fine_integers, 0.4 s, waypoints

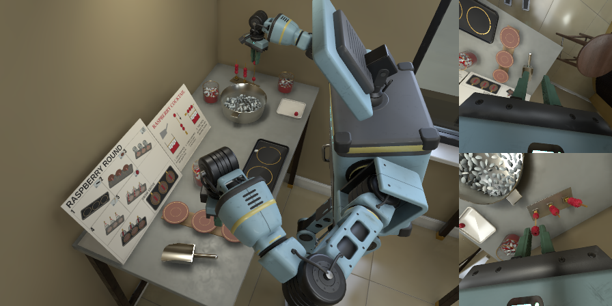R 409 -684 1025, 0 2 -100, 79 -61 -1, 18. L 415 332 1183, 0 0 -100, -1 100 0, 27. Base. Camera 324 819 1970, 9 -67 -74, -99 -15 1
40918,-68383,102490,-28019,-13858,-165,1759,41515,33194,118261,-117,31405,-75,2735,0,0,0

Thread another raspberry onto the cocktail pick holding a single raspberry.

40901,-68398,100448,-28026,-13857,-164,1535,41523,33195,118264,-118,31404,-74,2735,1,-2,0
